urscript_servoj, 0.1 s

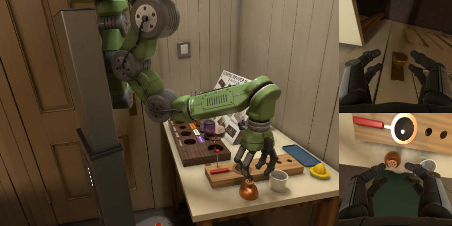R joints 56 -39 64 83 53 -138 9, 250 -443 95, 1 1 -100, 98 -22 1, 40, tips 19 -28 147, 18 28 147, -18 29 146, -18 -28 146. L joints 54 -30 25 133 113 148 49, 211 423 152, 6 25 -97, -97 22 0, 65, tips 18 40 147, 18 -41 147, -18 -40 147, -18 40 147. Torso joints 821. Base. Camera -242 -812 529, 45 81 -36, 86 -51 -7
servoj([0.9782, -0.6786, 1.1111, 1.4449, 0.9329, -2.4100, 0.1606]) # right
rq_move(174) # right
set_thumb([0.019, -0.028, 0.147]) # right
set_index([0.018, 0.028, 0.147]) # right
set_middle([-0.018, 0.029, 0.146]) # right
set_ring([-0.018, -0.028, 0.146]) # right
servoj([0.9488, -0.5307, 0.4281, 2.3147, 1.9783, 2.5870, 0.8600]) # left
rq_move(124) # left
set_thumb([0.018, 0.040, 0.147]) # left
set_index([0.018, -0.041, 0.147]) # left
set_middle([-0.018, -0.040, 0.147]) # left
set_ring([-0.018, 0.040, 0.147]) # left
set_torso([0.821])
set_base([0.000, 0.000, 0.0000])

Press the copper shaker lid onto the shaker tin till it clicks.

servoj([1.0097, -0.6749, 1.0788, 1.4635, 0.9029, -2.3841, 0.1103]) # right
rq_move(173) # right
set_middle([-0.018, 0.029, 0.147]) # right
set_ring([-0.018, -0.028, 0.147]) # right
set_base([0.000, 0.000, 0.0001])
